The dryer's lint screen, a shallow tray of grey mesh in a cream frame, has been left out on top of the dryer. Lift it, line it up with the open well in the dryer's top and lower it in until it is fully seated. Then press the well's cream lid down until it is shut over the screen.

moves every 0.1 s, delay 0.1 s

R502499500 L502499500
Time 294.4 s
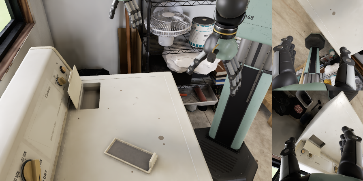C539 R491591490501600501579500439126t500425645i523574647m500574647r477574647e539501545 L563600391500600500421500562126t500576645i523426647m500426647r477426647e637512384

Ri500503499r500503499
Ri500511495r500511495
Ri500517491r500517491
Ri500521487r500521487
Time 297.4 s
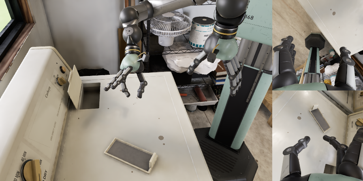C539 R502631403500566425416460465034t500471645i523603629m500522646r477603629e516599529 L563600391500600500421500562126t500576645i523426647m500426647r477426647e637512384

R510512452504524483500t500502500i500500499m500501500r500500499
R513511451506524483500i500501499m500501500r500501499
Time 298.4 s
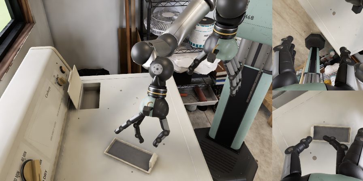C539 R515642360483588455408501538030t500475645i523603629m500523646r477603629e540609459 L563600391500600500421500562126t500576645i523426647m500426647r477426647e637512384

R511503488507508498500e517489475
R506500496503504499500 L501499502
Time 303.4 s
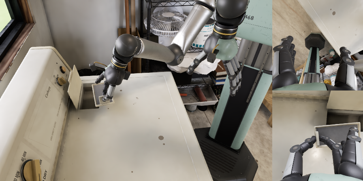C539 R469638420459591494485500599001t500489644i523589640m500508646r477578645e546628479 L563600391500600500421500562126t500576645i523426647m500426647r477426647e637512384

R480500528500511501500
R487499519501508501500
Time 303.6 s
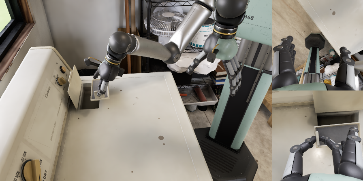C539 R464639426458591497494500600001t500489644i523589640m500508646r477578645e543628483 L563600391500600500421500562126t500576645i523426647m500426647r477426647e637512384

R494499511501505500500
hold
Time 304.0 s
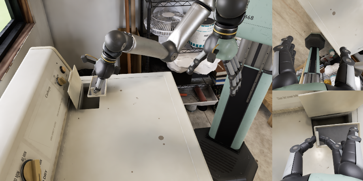C539 R462639429459591500498500600001t500489644i523589640m500508646r477578645e542628484 L563600391500600500421500562126t500576645i523426647m500426647r477426647e637512384

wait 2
R502498499
hold
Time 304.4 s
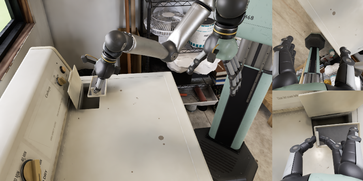C539 R462639429458591500498500600001t500489644i523589640m500508646r477578645e542628484 L563600391500600500421500562126t500576645i523426647m500426647r477426647e637512384

hold
hold
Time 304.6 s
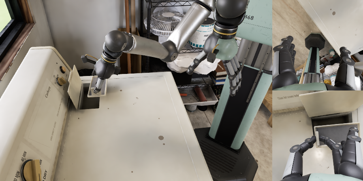C539 R462639429458591500498500600001t500489644i523589640m500508646r477578645e542628484 L563600391500600500421500562126t500576645i523426647m500426647r477426647e637512384

R493503499500499501500
R485508498499499502500
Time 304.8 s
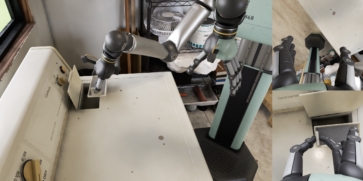C539 R460639428458591499498500600001t500489644i523589640m500508646r477578645e541627484 L563600391500600500421500562126t500576645i523426647m500426647r477426647e637512384

R481512498499499502500
R482513498499498502500
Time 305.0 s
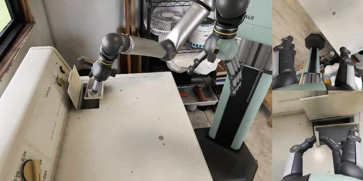C539 R456642428457590499497500600001t500489644i523589640m500508646r477578645e539626486 L563600391500600500421500562126t500576645i523426647m500426647r477426647e637512384

R487514499
R495514500
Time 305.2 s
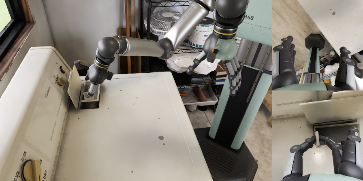C539 R452646427456590498496500600001t500489644i523589640m500508646r477578645e537625487 L562600391500600500421500562126t500576645i523426647m500426647r477426647e637512384

R500514501
R502515501
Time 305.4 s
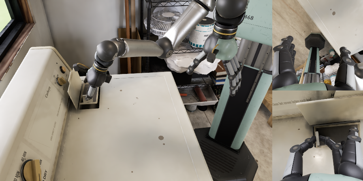C539 R452649427456590498496501600001t500489644i523589640m500508646r477578645e537625489 L563600391500600500421500562126t500576645i523426647m500426647r477426647e637512384

R502515501
R501515501
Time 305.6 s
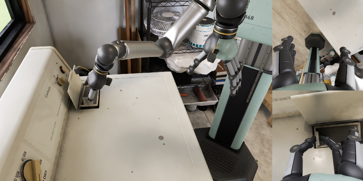C539 R452653427456590497496501600001t500489644i523589640m500508646r477578645e537626490 L563600391500600500421500562126t500576645i523426647m500426647r477426647e637512384

R501514501t500520490i500499500m500467478r500499500
R501513502
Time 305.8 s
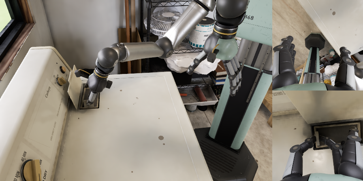C539 R452656427456590497496501600001t500489644i523589640m500508646r477578645e538627491 L563600391500600500421500562126t500576645i523426647m500426647r477426647e637512384

R501511502499500501500
R502508501i500496502
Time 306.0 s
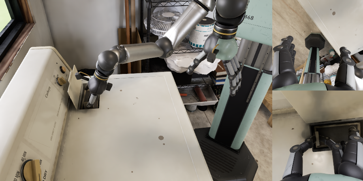C539 R451659428456590497496501600001t500489644i523588640m500508646r477577645e538627493 L563600391500600500421500562126t500576645i523426647m500426647r477426647e637512384

R502503500498500500500i500494503
R502500501497500500500
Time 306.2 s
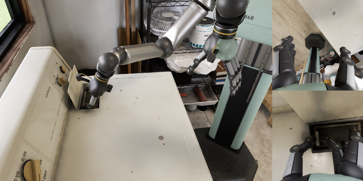C539 R451660428456590496496502600001t500489644i523585642m500508646r477577645e538628493 L563600391500600500421500562126t500576645i523426647m500426647r477426647e637512384

R502500501497500500500i500495503
R502500500498500500500i500495502
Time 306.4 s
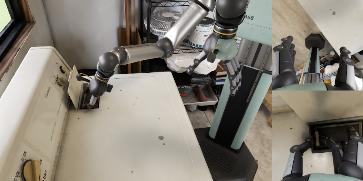C539 R452661428456589494496505600001t500489644i523582643m500508646r477577645e539628494 L563600391500600500421500562126t500576645i523426647m500426647r477426647e637512384

R501499500498500500500
R501499501497500500500
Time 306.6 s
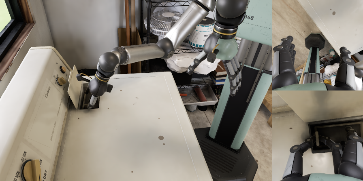C539 R451661428456589493496506600001t500489644i523579645m500508646r477577645e540629493 L563600391500600500421500562126t500576645i523426647m500426647r477426647e637512384

hold
R502499500
